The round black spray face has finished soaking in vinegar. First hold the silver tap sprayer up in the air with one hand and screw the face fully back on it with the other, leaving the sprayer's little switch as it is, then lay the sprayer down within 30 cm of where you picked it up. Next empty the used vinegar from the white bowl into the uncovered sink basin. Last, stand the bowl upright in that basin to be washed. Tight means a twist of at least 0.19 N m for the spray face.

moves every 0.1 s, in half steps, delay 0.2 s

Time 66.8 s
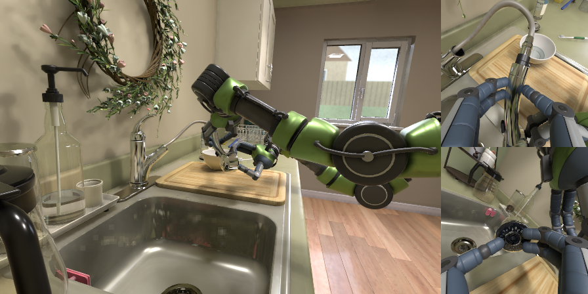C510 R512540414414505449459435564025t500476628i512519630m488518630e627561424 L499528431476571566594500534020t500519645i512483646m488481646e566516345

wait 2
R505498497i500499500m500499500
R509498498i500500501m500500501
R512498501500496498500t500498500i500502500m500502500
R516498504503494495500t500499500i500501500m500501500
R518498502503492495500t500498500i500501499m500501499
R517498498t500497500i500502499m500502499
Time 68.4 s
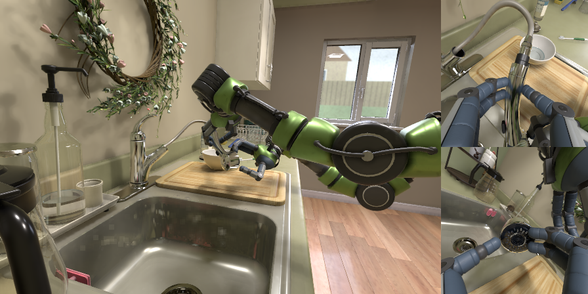C510 R514540413414504450459435564039t500471629i512528631m488526629e628563423 L499528432476571566594500534020t500519645i512483646m488481646e566515345

Rm500505503
hold
Rm500506504
hold
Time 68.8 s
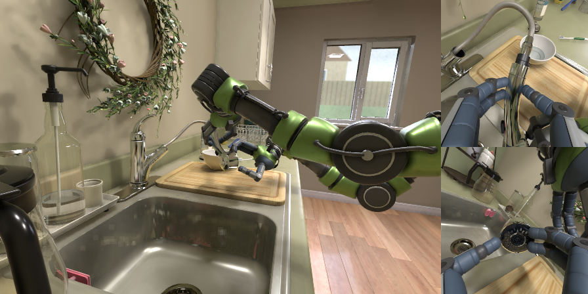C510 R513540413413503451461435565038t500471629i512528631m488526629e628563422 L499528432476571566594500534020t500519645i512483646m488481646e566515345

R498496498
R496496499m500507504
hold
hold
R498494500m500508504
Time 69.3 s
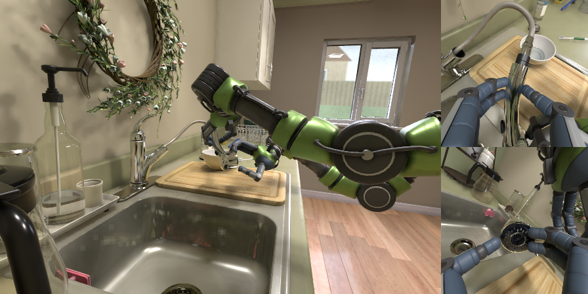C510 R513540413413503451461435565038t500471629i512528631m488526630e628563422 L499528432476571567594500534020t500519645i512483646m488481646e566515345

Rt500504501i500495500m500498502
Rm500496501
Rt500505500i500495500m500496501
Rt500505500i500495500m500496501
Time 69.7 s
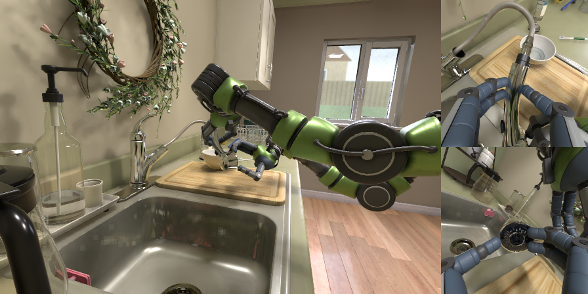C510 R513540413413503451461435565035t500473629i512526631m488525630e628563423 L499528432476571566594500534020t500519645i512483646m488481646e566515345

Rt500505500i500495500m500496501
Rt500505500i500495500m500496501
Rt500505500i500495500m500496501
Rt500503500i500500499m500496501
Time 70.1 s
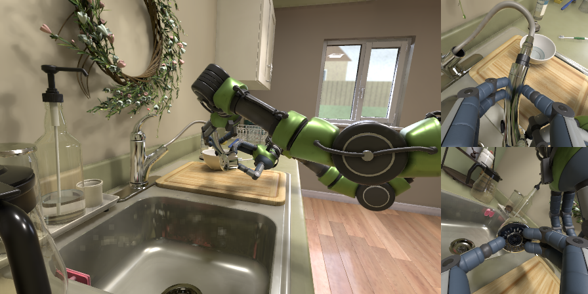C510 R513540414413503451461435565025t500479630i512520631m488520630e628562423 L499528432476571566594500534020t500519645i512483646m488481646e566515345

Rt500503498i500497498m500499499
Rt500504497i500496498m500498499
R499496496
hold
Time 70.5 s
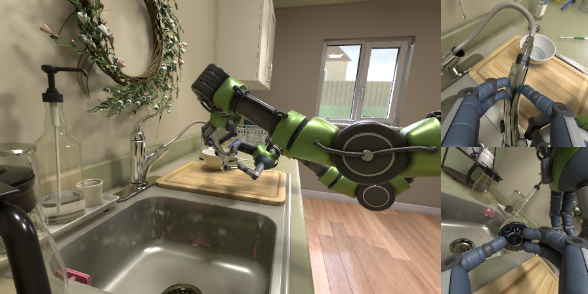C510 R513540414413503451461435565023t500479630i512520631m488520630e628562423 L499528432476571566594500534020t500519645i512483646m488481646e566515345

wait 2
R513496505t500502499i500498500m500499500
R528494512t500501500i500499500m500499500
R541494519t500498500i500501500m500502500
R546494523496500499500t500496500i500503499m500504500
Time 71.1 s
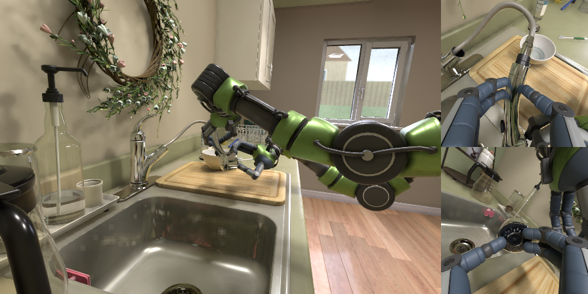C510 R513540414413503451460435565023t500480629i512520631m488520630e628563423 L499528432476571566594500534020t500519645i512483646m488481646e566515345

R544494522488502497500t500490500i500509500m500509500 L501494496500492500500
R541494519481504494500t500492500i500508500 L500490492500486500500
R536492514473506492500 L496486489500478500500
R532490511468508489500 L495482485502474500500
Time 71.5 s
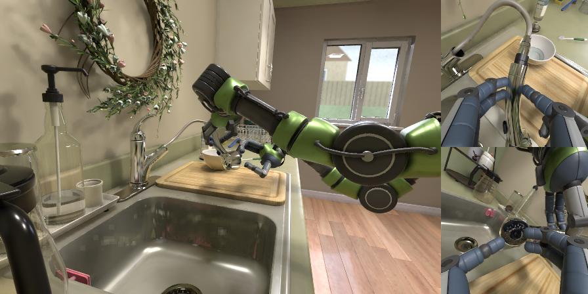C510 R520539417413503451460437567030t500476629i512523631m488523630e632565424 L499528432475571566594500535020t500519645i512483646m488482646e566516345

R529490509464508488500 L495480485502472500500
R529490509462508487500 L495480485502470500500
R529490509460508487500 L493480486500470500500
R529490509460510487500 L493482486500470500500
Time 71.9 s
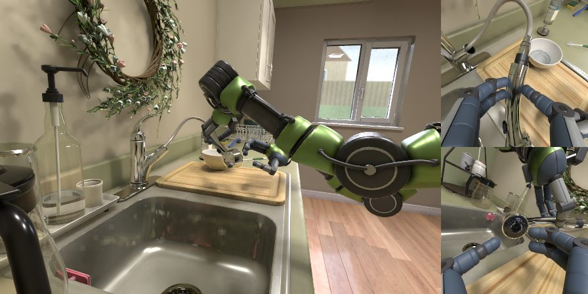C510 R525538420411500454460451578041t500470629i512528631m488528630e636568424 L498526430467571563588500547020t500519645i512483646m488482646e568522345

R529488509460510487500 L493480486500470502500
R527490508461510489500 L493480484500470502500
R527490508463508490500 L493480484500470500500
R525490508465508490500 L493480486502472500500
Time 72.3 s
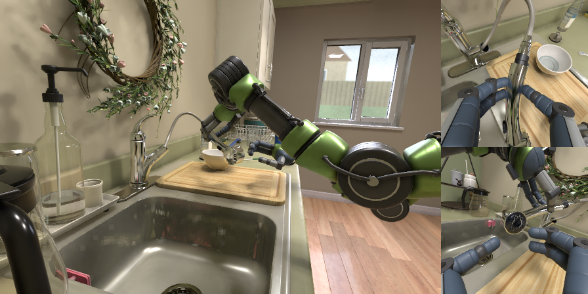C510 R529537422409497460462474588041t500470629i512529631m488528630e642572423 L496523428456571556579500561020t500519645i512483646m488482646e570526345

R521492507471506491500 L494486488502476500500
R516494504479504493500 L496488491500480500500
hold
R504498499494502499500
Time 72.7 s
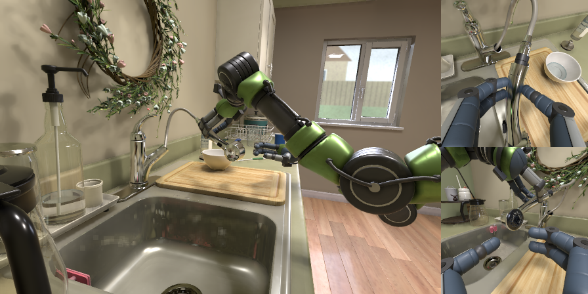C510 R533535423407495465465494593041t500470629i512529631m488528630e647575421 L494520426448570549568500573020t500519645i512483646m488482646e572528345

R502498498 L501496496
hold
hold
hold
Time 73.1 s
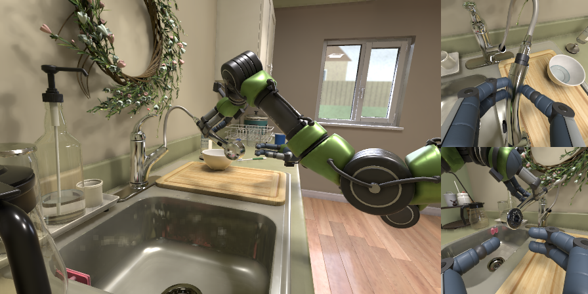C510 R534535424406495466466500594041t500470629i512529631m488528630e648575421 L494520425446570546564500576020t500519645i512483646m488482646e572529346

L503496497
Rt500498502i500502501m500502502
Rt500488511i500511510m500512511
Rt500472516i500528516m500528516
Rt500462513i500534514m500535514
Rt500468506i500530507m500530507
Rt500481501
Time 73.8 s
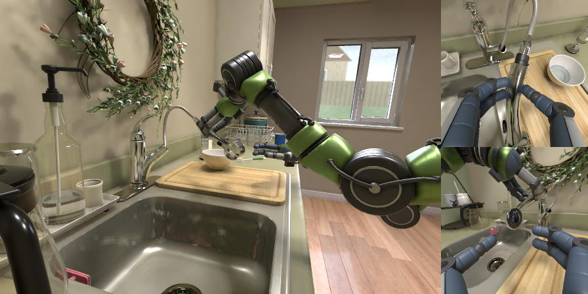C510 R534535424406495466466500594065t500459640i512540641m488540641e648575421 L494520425446570546564500576020t500519645i512483646m488482646e572529346

Rt500491499i500511499m500510499
hold
hold
R500498492500506502500t500509500i500491500m500492500
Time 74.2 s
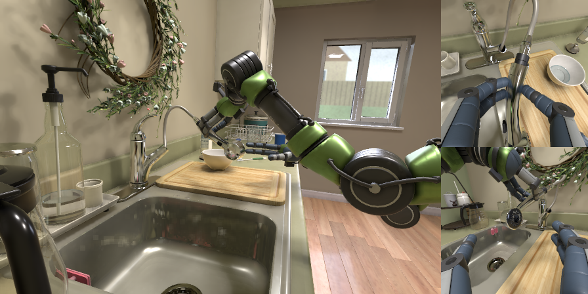C510 R534535424406495466466500594126t500426646i512571647m488571647e648575421 L494520425446570546564500576020t500519645i512483646m488482646e572529346

R497500487501512504500t500513500i500488500m500488500
R494500480501522506500t500512500i500489500m500489500
R493502476502528509500t500511500i500490500m500490500
R492502472502532511500t500512500i500489500m500489500
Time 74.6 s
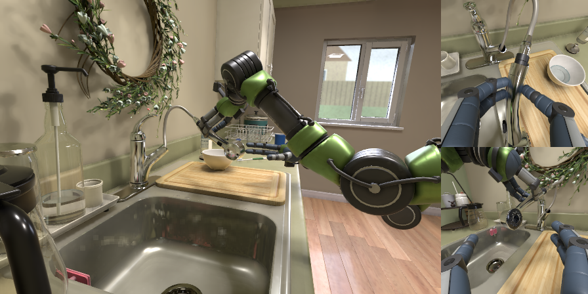C510 R534535423405494469469500595116t500432646i512566647m488566647e649576420 L494520425446570546564500576020t500519645i512483646m488482646e572529346

R492502472501534513500t500512500i500489500m500489500
R492500472501534513500t500511500i500489500m500490500
R492502472501534513500t500512500i500489500m500489500
R492502472502534511500t500512500i500489500m500489500
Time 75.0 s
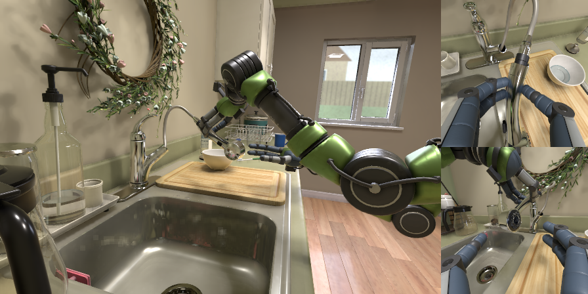C510 R532535420402489485485498599090t500447646i512553647m488553647e655579413 L494519425446570546564500576020t500519645i512483646m488482646e572529346

R492502472502534511500t500500499i500495500m500495500
R490502471502534511500t500509499i500493499m500494499
R490502471501534513500t500503500i500497500m500497500
R490502471501534513500t500509499i500494499m500494499
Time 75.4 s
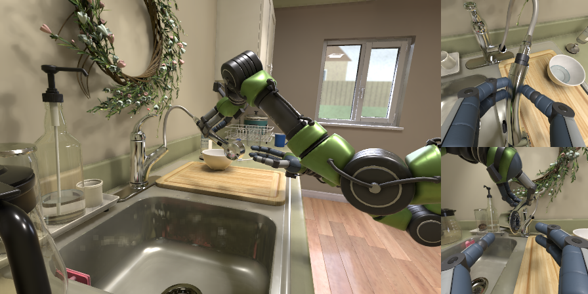C510 R530536416402483504505497600066t500458646i512542647m488542647e660582407 L494520425446570546564500576020t500519645i512483646m488482646e572529346

R490502471501534513500t500520496i500483498m500483498
R490502471502534511500t500499500i500499500m500498500
R490502473502534511500
R486500478502530511500t500489502m500507501
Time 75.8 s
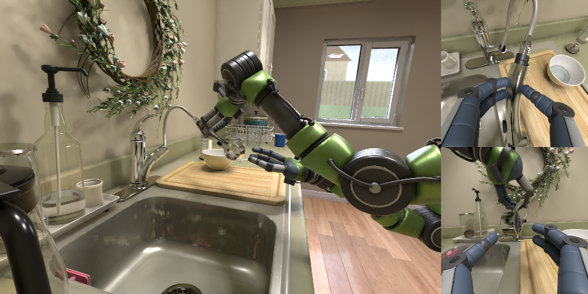C510 R528536412406476523525497597050t500467644i512534646m488535646e663583403 L494520425446570546564500576020t500519645i512483646m488482646e572529346

R481496483500526508500
R477492493501518506500
R473488500501512504500
R472488508
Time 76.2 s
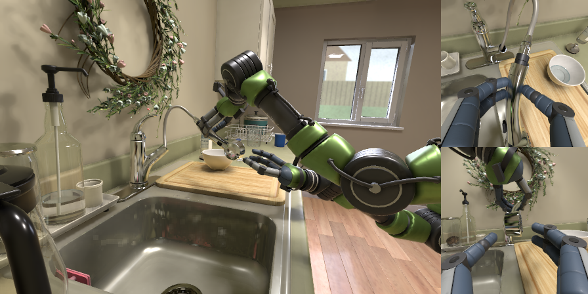C510 R525537409413471539542498591057t500462645i512537646m488536647e662583400 L494519425446570546564500576020t500519645i512483646m488482646e572529346

R473488510500504502500
R473486512
R473488512
R475486513
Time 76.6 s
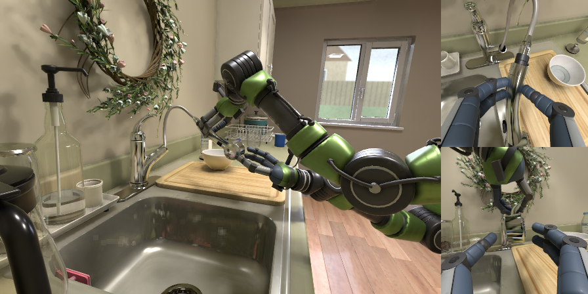C510 R521535410416469544547499588058t500462645i512537646m488537647e657581400 L494520425446570546564500576020t500519645i512483646m488482646e572529346

R477488513
R484490509
R493494505
hold
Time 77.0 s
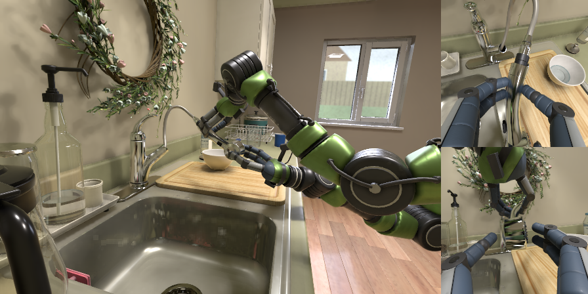C510 R516533412416469544547499588058t500462645i512537646m488537647e653580401 L494520425446570546564500576020t500519645i512483646m488482646e572529346

Rt500504500i500496500m500496500
Rt500505500i500495500m500495500
Rt500505500m500495500
Rt500505500i500495500m500495500
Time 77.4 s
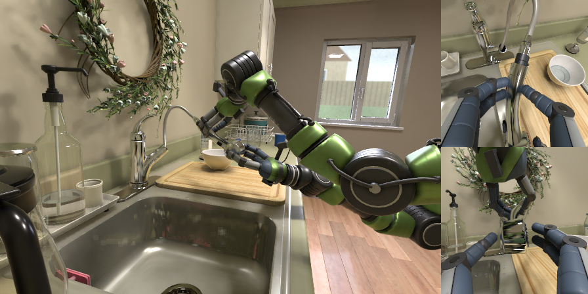C510 R515533413416469544547499588055t500464645i512536647m488535647e651579401 L494520425446570546564500576020t500519645i512483646m488482646e572529346

Rt500505500i500495500m500495500
Rt500505500i500495500m500495500
Rt500505500i500495500m500495500
Rt500499500i500495500m500495500
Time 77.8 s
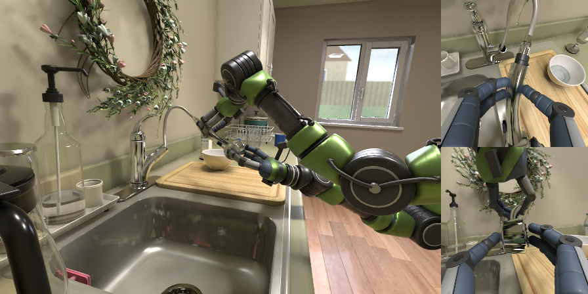C510 R515533413416469544547499588043t500469645i512530647m488529647e651579401 L494520425446570546564500576020t500519645i512483646m488482646e572529346

Rt500499500i500495500m500499500
Rt500505499i500498499m500497499
Rt500517495i500492497m500490497
Rt500528489i500483494m500481493
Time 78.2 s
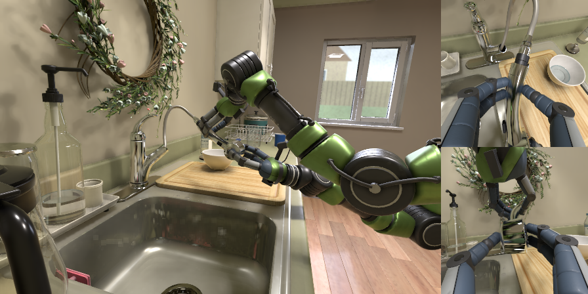C510 R515533413416469544547499588040t500469646i512526647m488527647e651579401 L494520425446570546564500577020t500519645i512483646m488481646e572529346

Rt500534485i500475491m500474491 Lt500470485m500528486
Rt500532486m500474491
Ri500474490m500473490
Ri500474491
hold
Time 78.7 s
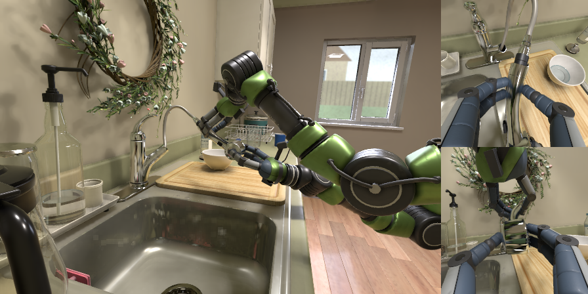C510 R515533413416469544547499588035t500474644i512526646m488526646e651579401 L494520425446570546564500577020t500519645i512483646m488482646e572529346

Ri500475491
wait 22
Ri500474490
hold
Rt500531487
hold
hold
hold
hold
hold
hold
hold
hold
hold
hold
Rt500530487
hold
hold
hold
hold
hold
hold
hold
hold
hold
hold
hold
hold
hold
hold
hold
Rt500530488
hold
hold
hold
hold
R503496497497498493500
R503496497493498486500
R503494497487500477500
R505492497485500468500
R504492499482502463500
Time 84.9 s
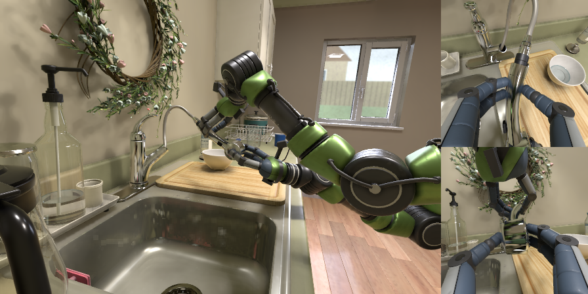C510 R514533413415472544546499589035t500474644i512525646m488526646e651579401 L494520425446570546564500577020t500519645i512483646m488482646e572529346

R504494501480502461500i500475491
R504496501478502460500
R502494500478500460500
R502494500477500458500
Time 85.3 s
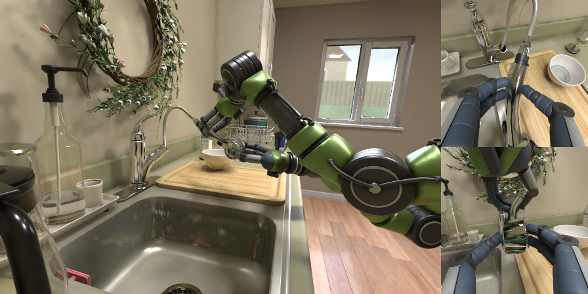C510 R515532413412492546547498588035t500473644i512525645m488526646e648578400 L494520425446571546564500577020t500519645i512483646m488481646e572529346

R502492500477500458500m500473489
R502492500479500458500
R502494500480500461500i500476492
R502494500481500465500
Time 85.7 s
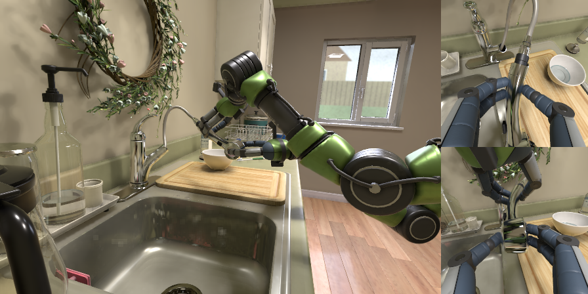C510 R515532413413518546547499588035t500473644i512525645m488526647e640574401 L494520425446571546564500577020t500519645i512483646m488481646e572529346

R502496500484500470500t500531487
hold
hold
R500498498497500495500
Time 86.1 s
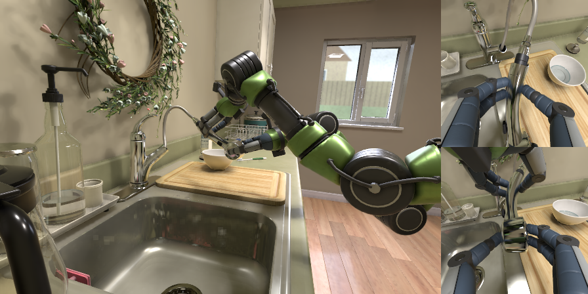C510 R515531413419539543547499588035t500473644i512525645m488526646e631569402 L493520425446570545564500577020t500519645i512483646m488482646e572529346

hold
hold
hold
hold
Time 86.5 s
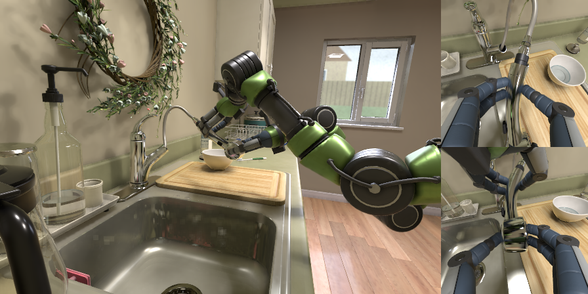C510 R515531413421543543547499588035t500473644i512525645m488526646e629567402 L494520425445570545564500577020t500519645i512483646m488482646e572529346

hold
hold
hold
Ri500476493
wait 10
Rm500473488
hold
hold
R502498498496500491500
R502496500491500484500
R500496500488500479500i500477493
R500496500488500479500
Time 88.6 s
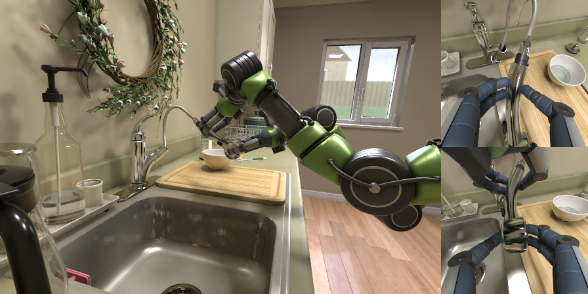C510 R515531413422545543547498588035t500473644i512525645m488526646e629567402 L494520425446571545564500577020t500519645i512483646m488482646e572529346

R500498500491500486500
R502498500
hold
hold
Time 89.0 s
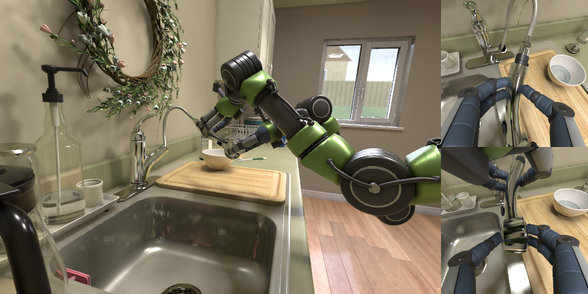C510 R514531413426554540547499588035t500473644i512525645m488526646e624563403 L493520425446571546564500577020t500519645i512483646m488482646e572529346

R502498498498500498500
hold
hold
R502500500
Rm500472488
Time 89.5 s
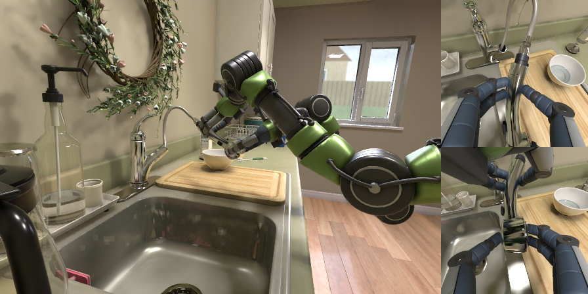C510 R515531413427555540547499588035t500473644i512525645m488526646e623562403 L494520425446571546564500577020t500519645i512483646m488482646e572529346

hold
Lt500470484m500527487
hold
hold
hold
hold
hold
hold
Ri500477494
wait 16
Rm500472487
Ri500478494
hold
hold
hold
Rt500518494i500487497m500484494
Rt500502500i500499500m500498500
Rt500499500i500501500m500501500
R502498498t500498500i500502500m500502500
Rt500497499i500503500m500503499
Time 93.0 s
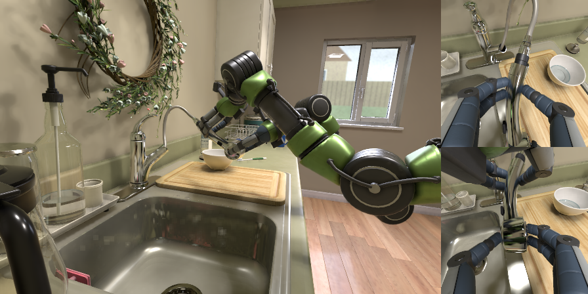C510 R514531413427555540547499588038t500472645i512526645m488527647e623562403 L494520425446570546564500577020t500519645i512483646m488482646e572529346

Rt500493500i500507501m500508500
Rt500488501i500511501m500512500
Rt500492501m500509500
hold
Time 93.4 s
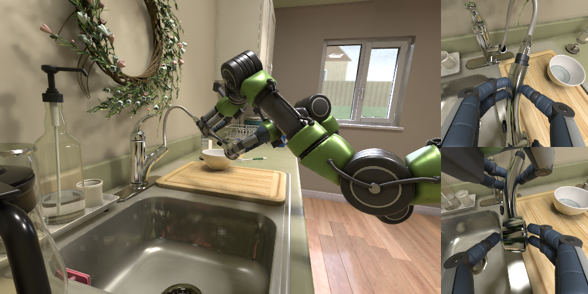C510 R515531413427556539547499588048t500466645i512531646m488532646e623562403 L494519425446570546564500577020t500519645i512483646m488481646e572529346

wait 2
Ri500501500
R510494494502500502500
R525484487503500505500
R542474479503500507500
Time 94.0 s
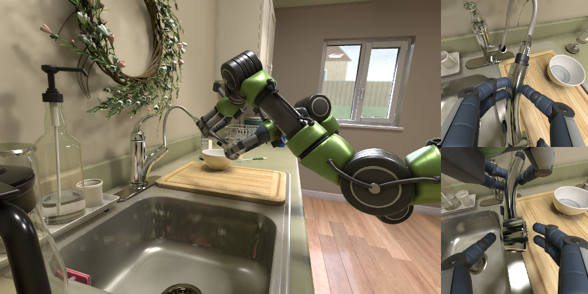C510 R515531413427556539547499588061t500460645i512538646m488539646e623562403 L494520425446570546564500576020t500519645i512483646m488481646e572529346

R555466475503500507500
R562464487501504504500
R565466519496510499500
R565470556490518492500 L506506501500498498500
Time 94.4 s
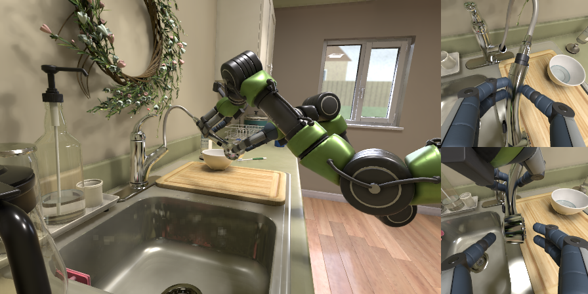C510 R520528410425553540547499588062t500460645i512538646m488539646e625564402 L494520425446570546564500576020t500519645i512483646m488481646e572529346

R564476588483524486500 L513522505499496494500
R557480609480526481500 L523544509497494487500
R546484623480526481500 L532562513496492483500
R524490630483522484500 L538576515495490478500
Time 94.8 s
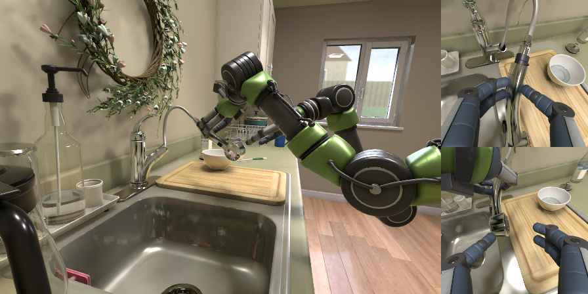C510 R530523417430557543554502584062t500460645i512538646m488539646e625564404 L494521425446571545564499577020t500519645i512483646m488481646e572529346

R494498636488516489500 L540582515495490476500
R466506640493510494500 L541582517495490476500
R446510640 L541584517494490474500
R435514635497506497500 L538580515493492476500
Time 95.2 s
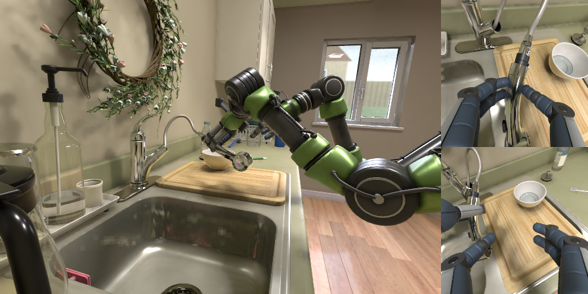C510 R535522438442568545564504576062t500460645i512538646m488539646e621559416 L500533428452578541560495580020t500519645i512483646m488481646e576534347

R428516627493510494500 L530572511495492476500
R428520609486516489500 L523560509495494478500
R432520583480526481500 L517552506494496480500
R435522559473534475500 L514548503492498480500
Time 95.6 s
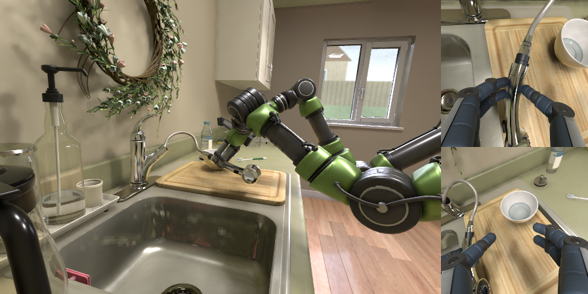C510 R525524461446571545567505574062t500460645i512538646m488539646e618552427 L506547431462585536555490583020t500519645i512483646m488481646e579538348

R437522543471538473500 L510546502493500478500
R441522534469540473500 L506540501493500478500
R446520529471538473500 L504530501494500480500
R454516524474534478500 L502522498494498480500
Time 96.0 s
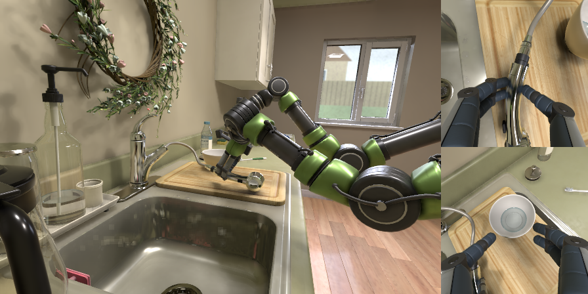C510 R514529474463583542579505560062t500460645i512538646m488539646e610538433 L508556432471590532553487584020t500519645i512483646m488481646e579537348

R465512517481526483500 L502516498494498482500
R477508509488518489500 L503510497495500487500
R489502502493508494500 L503504497
L503502497t500482493i500513496m500516495
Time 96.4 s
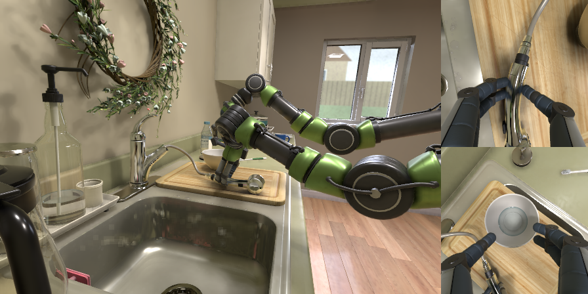C510 R506532479483593534590501543062t500460645i512538646m488539646e603520436 L508561432482594528551484585020t500519645i512483646m488481646e576531350

Lt500498500i500501500m500502500
Lt500501500i500499500m500499500
Lt500503500i500498500m500498500
Lt500503499i500497499m500497499
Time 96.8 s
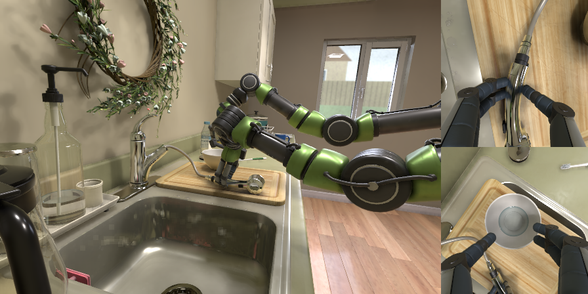C510 R505533480486594531592500540062t500460645i512538646m488539646e601515437 L508562432485595527550484585021t500520645i512482646m488481646e575529350

Lt500507500i500492500m500493500
Lt500511500i500488500m500491500
R503498497 Lt500508501i500491501
Lm500495500
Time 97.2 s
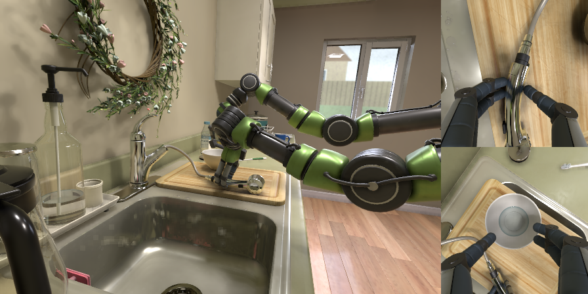C510 R505533480486594531592500540062t500460645i512538646m488539646e601515437 L508562432485595527550484585029t500524645i512479646m488477646e575529350

hold
Li500499500
hold
hold
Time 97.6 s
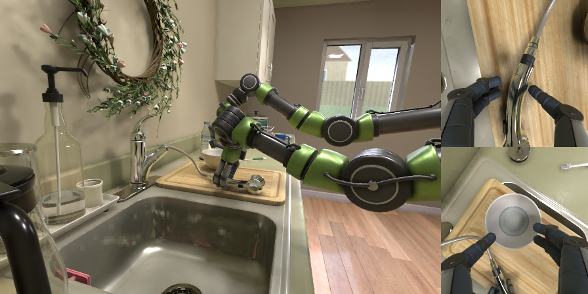C510 R505533480486594531592500540062t500460645i512538646m488539646e601515437 L508562432485595527550484585045t500532646i512470647m488470646e575529350

hold
L503488495
L507468487m500499501
L509442477
